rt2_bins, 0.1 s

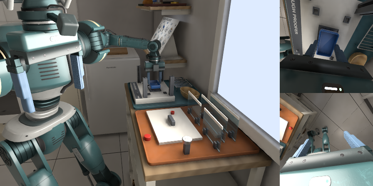R 356 -217 342, 0 0 -100, 0 -100 0, 110. L 194 560 79, 0 0 -100, 79 61 0, 55. Base. Camera 683 -456 501, -46 79 -40, 87 49 -2

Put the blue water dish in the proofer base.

0 128 128 128 128 128 128 0 128 128 126 128 128 129 136 128 128 128
